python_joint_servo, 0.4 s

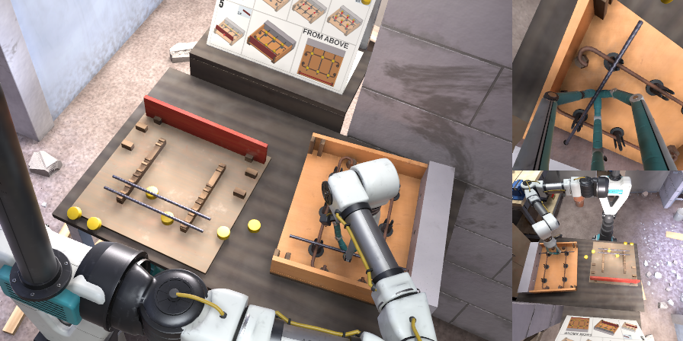R joints 94 87 -90 127 88 -89 35, 437 -444 62, 0 -1 -100, 100 7 0, 2, tips 0 -11 199, 5 3 199, -5 3 199. Torso joints 281. Base. Camera -236 -400 1243, 55 16 -82, 37 -93 6
arm.servo_j([1.632, 1.523, -1.576, 2.214, 1.533, -1.553, 0.617])
arm.gripper.move(0.002)
arm.move_thumb(0.000, -0.011, 0.199)
arm.move_index(0.005, 0.003, 0.199)
arm.move_middle(-0.005, 0.003, 0.199)
torso.move(0.281)
base.move(0.000, 0.000, 0.000)

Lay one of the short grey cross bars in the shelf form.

arm.servo_j([1.620, 1.538, -1.577, 2.185, 1.526, -1.541, 0.573])
arm.gripper.move(0.000)
arm.move_thumb(0.000, -0.007, 0.197)
arm.move_index(-0.002, -0.001, 0.197)
arm.move_middle(0.001, 0.000, 0.196)
